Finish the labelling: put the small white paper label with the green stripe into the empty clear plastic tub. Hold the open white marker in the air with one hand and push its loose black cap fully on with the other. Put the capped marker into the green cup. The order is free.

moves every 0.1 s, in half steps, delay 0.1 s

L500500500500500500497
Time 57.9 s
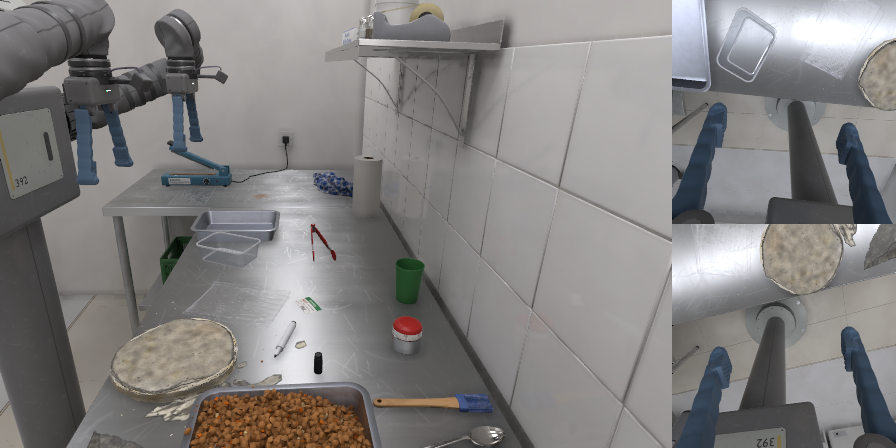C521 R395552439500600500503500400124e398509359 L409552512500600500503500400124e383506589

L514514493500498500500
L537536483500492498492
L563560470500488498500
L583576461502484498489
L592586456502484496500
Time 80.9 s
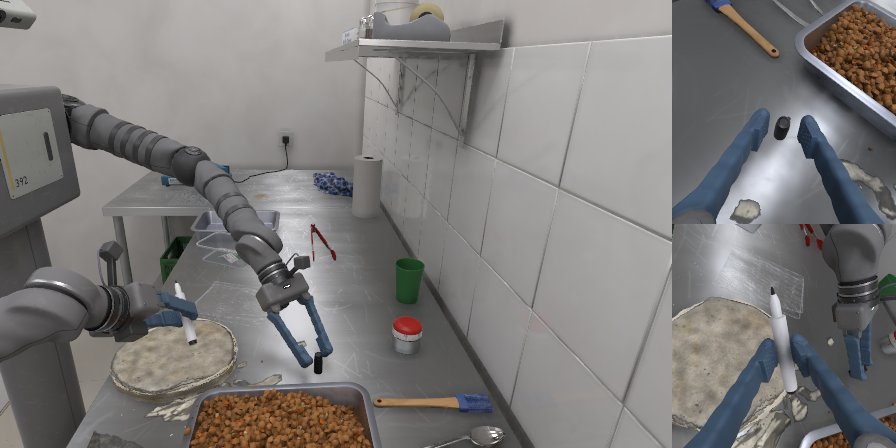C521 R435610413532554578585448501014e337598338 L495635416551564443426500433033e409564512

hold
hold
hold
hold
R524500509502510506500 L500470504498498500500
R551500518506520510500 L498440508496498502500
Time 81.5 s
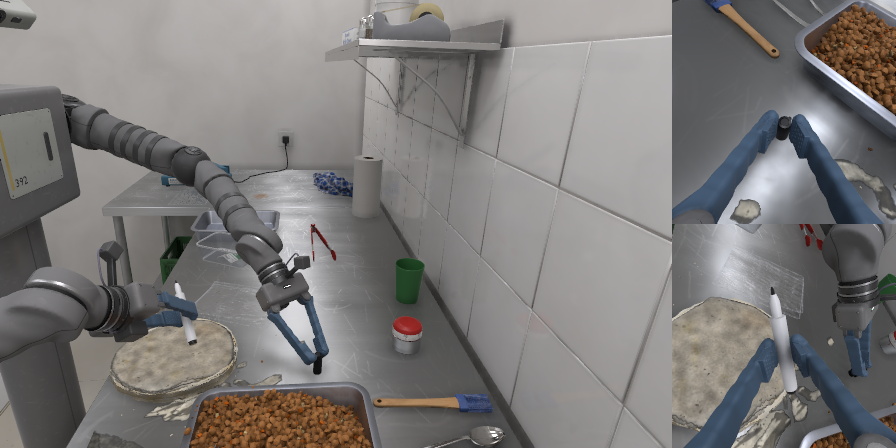C521 R435610413532554577586448501014e337598338 L495635416551564443426500433014e409564512

R577500529511532514500e548536544 L495408522490494506500
R591500532513538516500e554542556 L490396538482492513500
R597500536515540517500 L486392553473488517500
R599500536515542517500 L485396565469486519500
R599500536515542517500 L483398569465486519500
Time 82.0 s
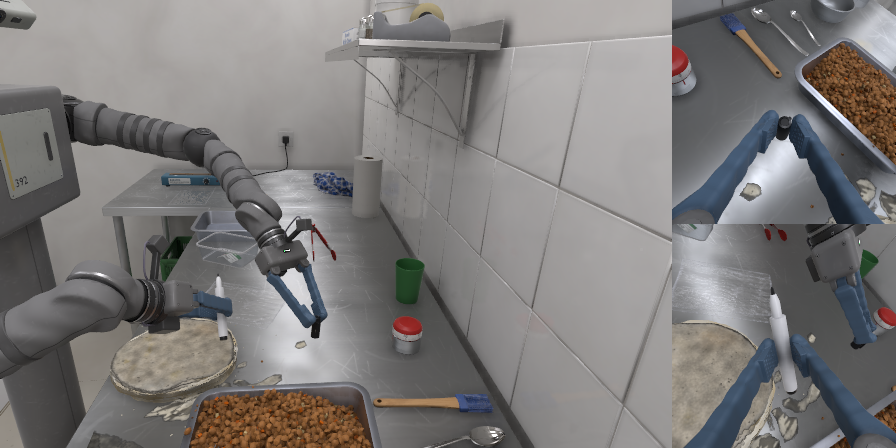C521 R452610419544552573588459476014e347605347 L493615422551561439431487429014e413555525

R599500534513544518500 L483398571465486521500
R600500536513542518500 L483398571463486521500
R597500534513542518500 L483398569463484521500
R587500531513536516500 L483402567465484521500
R571500525510530512500 L482412561467486519500
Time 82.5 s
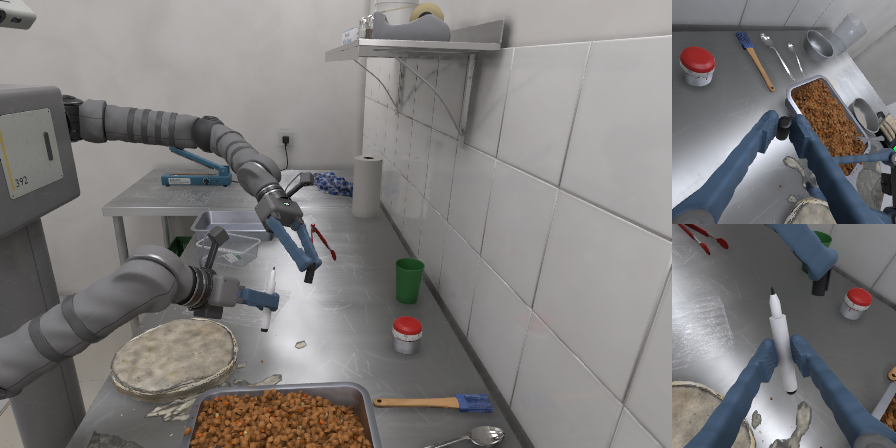C521 R473610427558552563581475447014e361610361 L490594437550552430443459429014e411550549

R545500514506520508500 L481450535475490515500
R520500507 L480492507482494509500
L486514493490496504500
hold
L498504498
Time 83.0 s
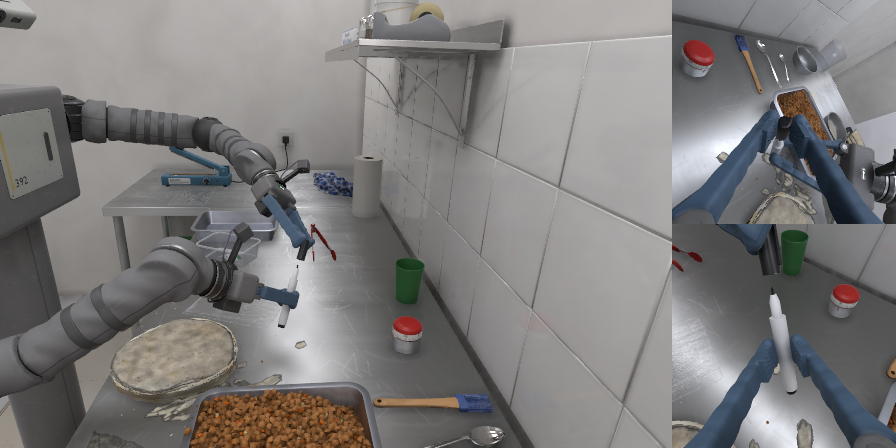C521 R480610429562553558575481437014e368611368 L486587442550545426452444433014e408551560

hold
hold
L496504496504500498500
L494510492508500498500
L491520486
L491528482
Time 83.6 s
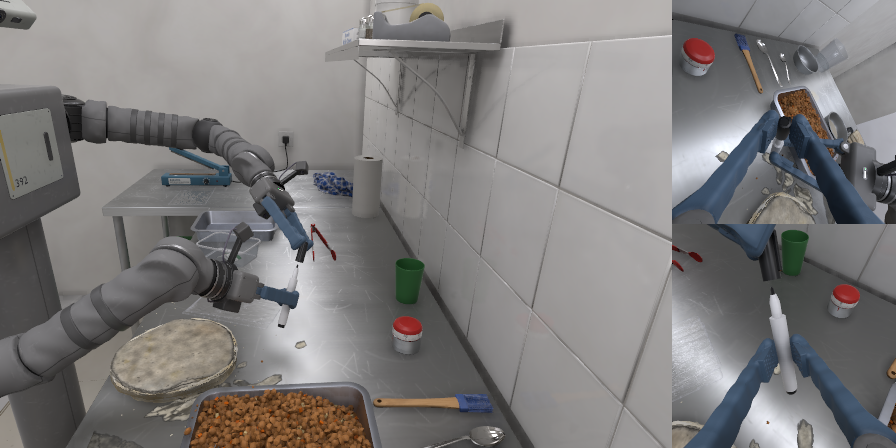C521 R480610429562553558575480437014e368611368 L486588442551546427452445432014e408552560

L491534480
L491536478
L489538476
L489538474
L489538476
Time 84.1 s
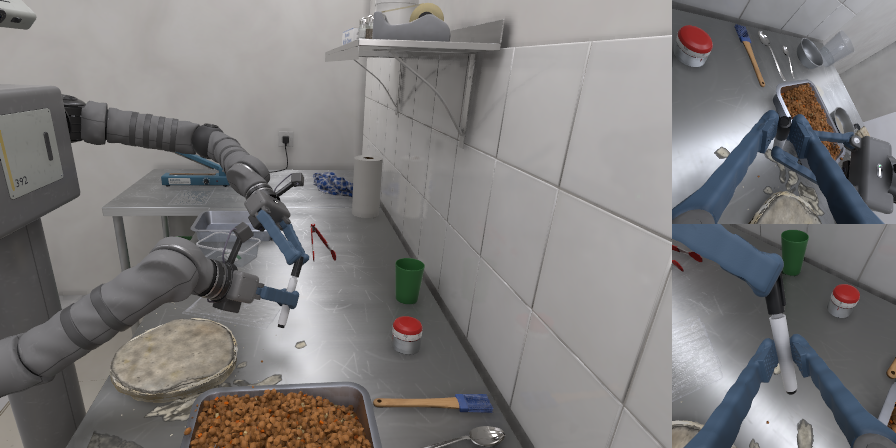C521 R480610429562553558575481437014e368611368 L484594437551547428452446431014e408557556

L487540474
L487538476
hold
hold
L487522484
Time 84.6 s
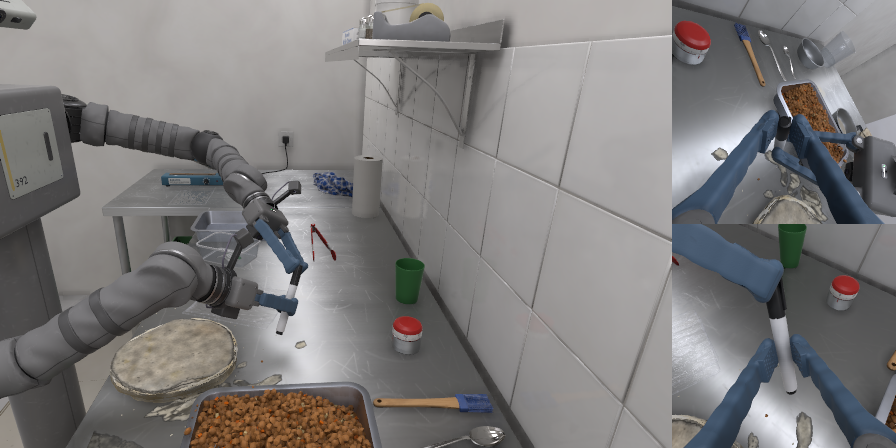C521 R480613427562554557575482436014e367611368 L484597436553546428452446431014e408561555

L492510492
L496494502
L500484510
L503478514502502502500
L502482510
